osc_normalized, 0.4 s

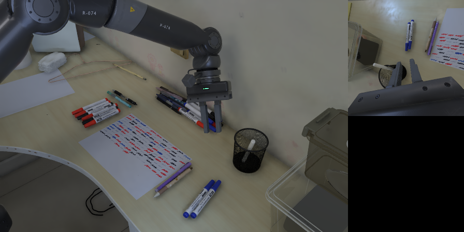R 360 -605 887, -55 -15 -82, 17 94 -29, 22. Camera -282 -557 1457, 77 7 -64, 8 -100 0

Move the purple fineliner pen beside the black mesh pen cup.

[-0.018, 0.141, -0.154, 0.006, -0.381, -0.254, 0.59]
